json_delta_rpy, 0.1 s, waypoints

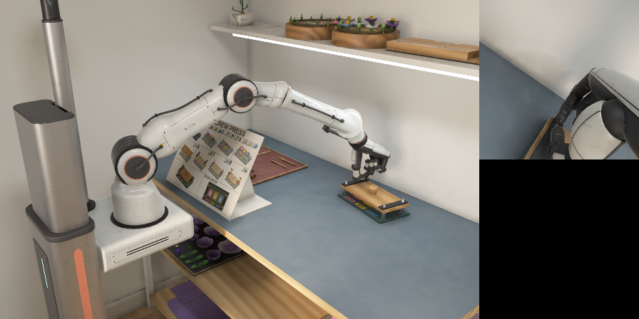R 871 -207 54, 3 1 -100, 100 -4 3, 0, tips 25 51 155, 26 80 158, 9 63 92, -14 60 82, -31 59 74. Base. Camera -477 -1168 799, 57 72 -38, 78 -62 -1

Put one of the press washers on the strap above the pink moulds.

{"arm": {"position": {"x": 0.0, "y": -0.3, "z": -1.2}, "rotation": {"roll": -0.1, "pitch": 0.1, "yaw": 0.5}, "thumb": {"thumb_x": 0.0, "thumb_y": -1.6, "thumb_z": -0.1}, "index": {"index_x": 0.0, "index_y": 1.5, "index_z": 0.0}, "middle": {"middle_x": -0.1, "middle_y": 0.0, "middle_z": -0.1}, "ring": {"ring_x": -0.2, "ring_y": 0.3, "ring_z": -0.2}, "little": {"little_x": 0.5, "little_y": 0.0, "little_z": -0.1}}, "base": {"forward": 0.1, "left": -0.1, "turn_left": 0.0}}
